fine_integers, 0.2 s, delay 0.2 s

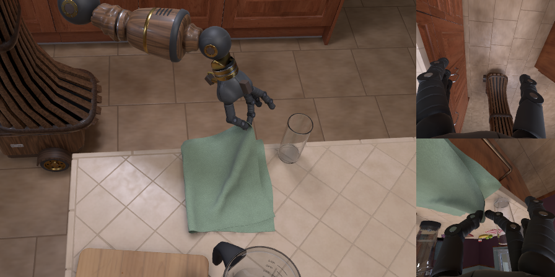R 687 -666 998, 38 -37 -85, 72 70 1, 0, tips 0 -11 146, 23 77 145, 0 6 148, -23 78 145. L 698 238 1062, 0 0 -100, 0 -100 0, 126, tips 0 76 145, 23 -74 147, 0 -74 147, -23 -74 147. Camera 452 -1380 2036, 11 54 -84, 99 -10 6
68698,-66564,99807,10209,23992,-2762,0,0,-1098,14604,2303,7739,14539,0,579,14771,-2303,7788,14475,69790,23759,106223,-31412,-11,-1,12610,0,7575,14485,2303,-7409,14653,0,-7409,14653,-2303,-7409,14653

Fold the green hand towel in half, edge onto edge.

69033,-66383,99670,10194,24007,-2766,0,0,319,13991,2303,7730,14546,0,-1342,13758,-2303,7767,14541,69910,23850,106183,-31415,-25,10,12610,0,7576,14485,2303,-7410,14652,0,-7410,14652,-2303,-7410,14652
